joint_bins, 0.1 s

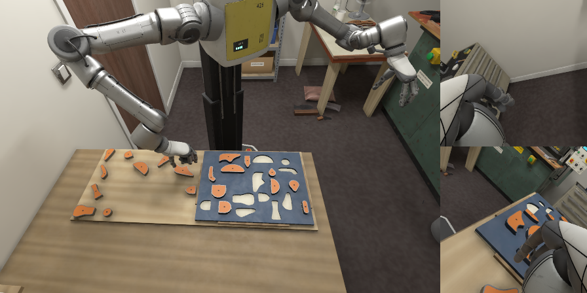R joints -23 97 -26 128 111 -22 -70, 286 -433 962, 0 0 -100, 36 93 1, 50, tips 11 5 134, 16 96 135, 7 47 80, -11 44 71. L joints 23 54 -17 129 40 -91 46, 582 339 1162, 0 0 -100, -100 0 0, 104, tips 9 10 133, 25 -112 135, 6 -113 135, -11 -113 131. Torso joints 915. Base. Camera 892 -569 1737, -58 30 -75, 51 86 -6

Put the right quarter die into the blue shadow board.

122 127 133 125 137 128 118 123 128 128 128 128 128 128 128 128 128 128 128 128 128 128 128 128 128 128 128 255 128 128 128 128 128 128 128 128 128 128 128 128 128 128 128 128
